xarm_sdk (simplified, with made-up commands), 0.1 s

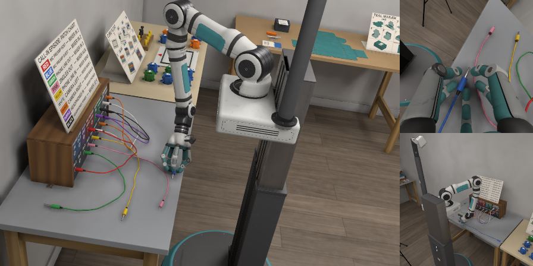R 300 48 28, 3 68 -73, 94 -26 -21, 39, tips 0 -27 147, 26 -8 147, 16 22 147, -17 22 146, -27 -9 146. Camera 221 1493 1169, 0 -84 -55, -99 -8 13
arm.set_servo_cartesian([299.7, 48.4, 28.4, -163.9, -40.4, 63.9])
arm.set_gripper_position(210)
arm.move_thumb(0.0, -27.3, 146.8)
arm.move_index(25.8, -8.3, 146.6)
arm.move_middle(16.0, 22.2, 146.7)
arm.move_ring(-16.8, 22.5, 146.2)
arm.move_little(-26.9, -8.8, 146.3)

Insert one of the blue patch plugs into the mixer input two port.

arm.set_servo_cartesian([299.4, 47.8, 25.8, -163.9, -40.5, 63.9])
arm.set_gripper_position(196)
arm.move_thumb(0.0, -23.3, 146.8)
arm.move_index(22.8, -7.3, 146.6)
arm.move_middle(14.0, 19.2, 146.7)
arm.move_ring(-15.9, 20.5, 147.3)
arm.move_little(-24.9, -7.7, 147.5)
